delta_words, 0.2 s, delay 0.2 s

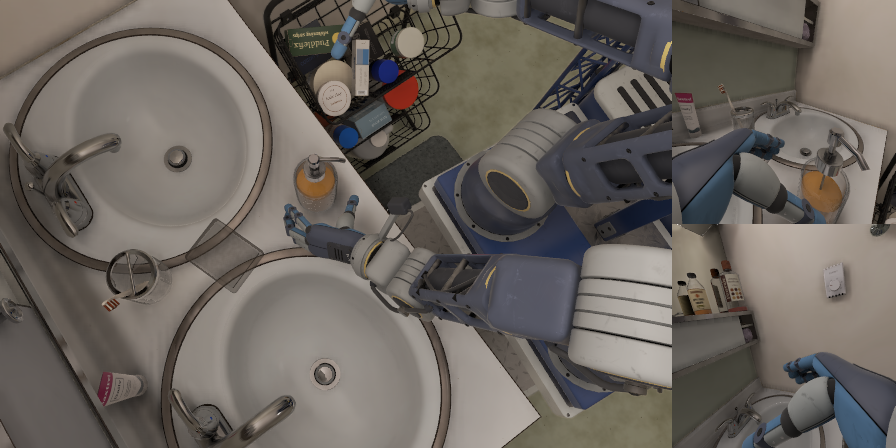R -23 570 384, -74 42 -52, -63 -16 76, 81, tips 13 -10 103, 18 89 104, 3 90 105, -11 90 102. L -15 821 225, -14 62 77, 98 0 18, 81, tips 13 10 103, 18 -89 104, 3 -89 105, -11 -90 102. Camera 964, 1 97 23, 100 -1 0

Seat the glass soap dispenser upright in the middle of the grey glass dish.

R right 0 L left 5 down 21 away 27 tipaway 1
